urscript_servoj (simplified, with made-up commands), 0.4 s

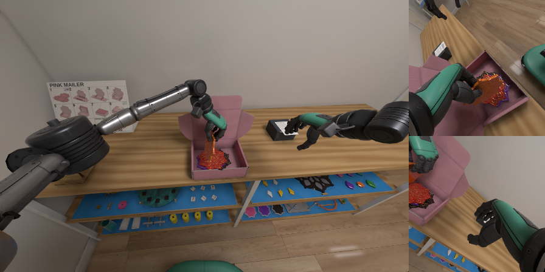R joints 44 96 -43 128 64 -42 38, 468 -313 224, 20 4 -98, 96 18 20, 52, tips 15 13 124, 21 80 125, 4 81 125, -13 81 122, -27 83 109. L joints 82 14 -76 67 91 -76 -42, 532 -32 159, 0 20 -98, 2 98 20, 1, tips 13 -38 124, 17 -54 125, 3 -53 125, -13 -51 121, -27 -49 109. Torso joints 285. Base. Head 0 37. Camera 124 -1 546, 74 0 -67, 0 -100 0
right: servoj([0.7765, 1.6685, -0.7589, 2.2410, 1.1105, -0.7287, 0.6577])
right: rq_move(116)
right: set_thumb([0.015, 0.013, 0.124])
right: set_index([0.021, 0.080, 0.125])
right: set_middle([0.004, 0.081, 0.125])
right: set_ring([-0.013, 0.081, 0.122])
right: set_little([-0.027, 0.083, 0.109])
left: servoj([1.4319, 0.2513, -1.3186, 1.1730, 1.5914, -1.3307, -0.7355])
left: rq_move(253)
left: set_thumb([0.013, -0.038, 0.124])
left: set_index([0.017, -0.054, 0.125])
left: set_middle([0.003, -0.053, 0.125])
left: set_ring([-0.013, -0.051, 0.121])
left: set_little([-0.027, -0.049, 0.109])
set_torso([0.285])
set_base([0.000, 0.000, 0.0000])
set_head([0.0008, 0.6486])

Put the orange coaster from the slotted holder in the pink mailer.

right: servoj([0.7764, 1.6700, -0.7594, 2.2410, 1.1119, -0.7262, 0.6570])
right: set_middle([0.003, 0.080, 0.126])
right: set_little([-0.027, 0.082, 0.109])
left: servoj([1.4057, 0.2413, -1.3443, 1.1520, 1.5803, -1.2979, -0.7727])
left: rq_move(255)
left: set_thumb([0.014, -0.067, 0.110])
left: set_index([0.020, -0.035, 0.116])
left: set_middle([0.005, -0.046, 0.122])
left: set_ring([-0.012, -0.047, 0.119])
set_base([0.000, 0.000, -0.0001])
